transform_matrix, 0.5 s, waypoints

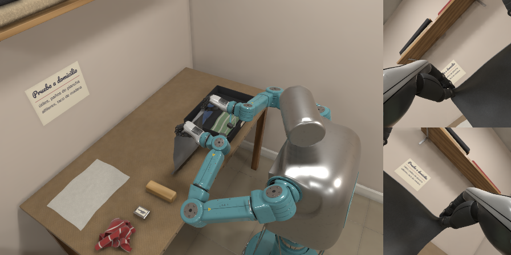R 580 -111 1125, 76 0 -64, 64 0 76, 0, tips 15 38 126, 21 51 126, 3 49 125. L 580 98 1124, 76 0 -64, -64 0 -76, 0, tips 16 -41 125, 23 -51 126, 4 -49 125. Base. Camera -9 818 2006, 43 -60 -68, -84 -54 -6
right matrix: 0.001 0.645 0.764 0.580 1.000 0.001 -0.003 -0.111 -0.003 0.764 -0.645 1.125; gripper: 0.000; thumb: 0.015 0.038 0.126; index: 0.021 0.051 0.126; middle: 0.003 0.049 0.125
left matrix: 0.001 -0.644 0.765 0.580 -1.000 0.002 0.003 0.098 -0.003 -0.765 -0.644 1.124; gripper: 0.000; thumb: 0.016 -0.041 0.125; index: 0.023 -0.051 0.126; middle: 0.004 -0.049 0.125
base: 0.000 0.000 0.000

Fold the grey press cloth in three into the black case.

right matrix: 0.003 0.630 0.777 0.559 1.000 -0.002 -0.002 -0.111 0.000 0.777 -0.630 1.193; thumb: 0.016 0.058 0.119; index: 0.020 0.039 0.121; middle: 0.004 0.044 0.123
left matrix: 0.001 -0.632 0.775 0.558 -1.000 0.003 0.003 0.097 -0.004 -0.775 -0.632 1.192; thumb: 0.016 -0.057 0.119; index: 0.021 -0.041 0.122; middle: 0.005 -0.046 0.123
